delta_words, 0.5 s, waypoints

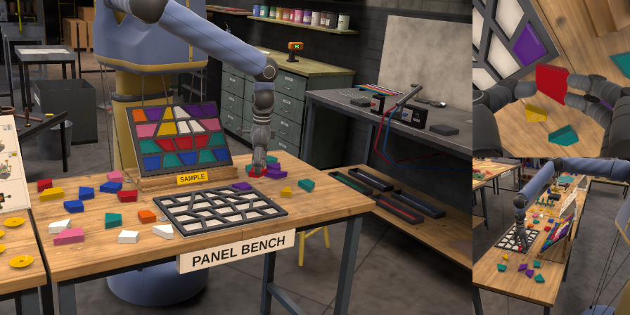R 112 620 1605, 0 100 2, 10 -2 99, 39, tips 0 -31 159, 15 30 160, -15 30 161. Base. Camera 693, 2 34 94, 100 -6 0

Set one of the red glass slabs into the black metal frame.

R left 33 down 3 near 137 ccw 24 close 15t500509496i500492497m500492497 B500500500
